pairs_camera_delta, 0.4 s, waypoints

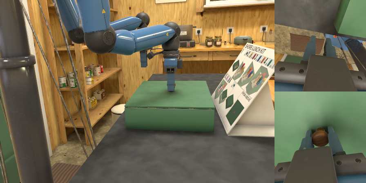R 142 -20 962, 5 96 27, -19 27 -94, 35. L 36 -142 1209, 5 96 27, -20 27 -94, 22. Base. Camera 357, -5 -96 -27

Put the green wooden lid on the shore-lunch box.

R: position x=-1 y=+5 z=+1 rotation rx=+0.2 ry=+0.6 rz=+0.2 grip=-10 | L: position x=+0 y=+0 z=-1 rotation rx=+0.1 ry=-0.5 rz=-0.1 | base forward=+0 left=+0 turn_left=+0.0
